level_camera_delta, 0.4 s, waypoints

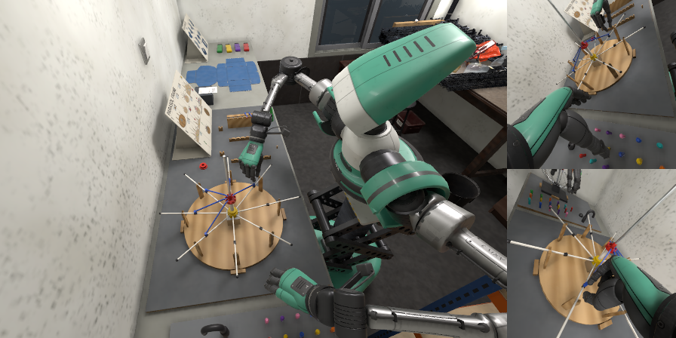R -6 690 609, 4 99 -11, -46 -8 -89, 6, tips 15 32 125, 15 61 126, 7 44 74, -10 40 66, -21 39 60. L 90 650 181, 0 100 -1, 68 -1 -73, 96, tips 15 12 123, 21 -106 124, 4 -106 125, -12 -107 122, -28 -104 102. Base. Camera 826, -1 73 69, 100 2 0

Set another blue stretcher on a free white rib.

R480468637510524501499t500501500i500500500m500500499r500500500l500500500 L500500500 B500500500
